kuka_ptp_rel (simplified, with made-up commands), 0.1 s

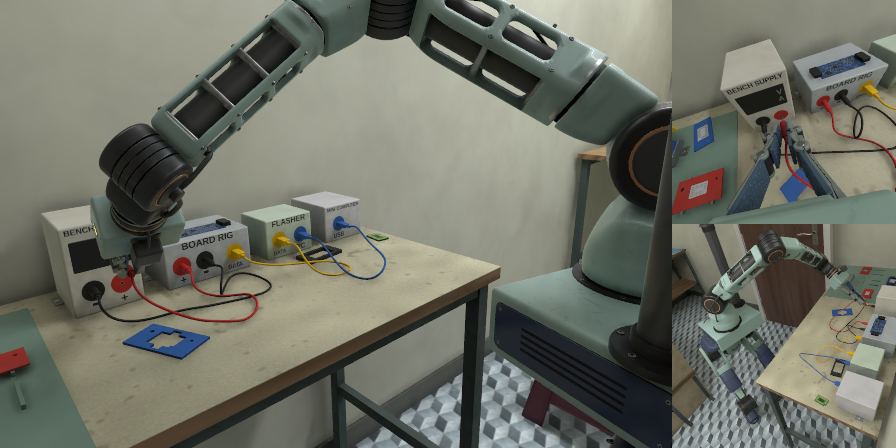R joints -38 54 46 92 77 -69 118, 447 541 96, 78 13 -61, 18 -98 2, 11. Torso joints 262. Camera -280 525 340, 88 -39 -28, -42 -91 -4

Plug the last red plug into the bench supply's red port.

PTP_REL {A1 0.40, A2 1.05, A3 -0.78, A4 0.07, A5 -2.17, A6 1.76, A7 0.58}
GRIP(0.2)
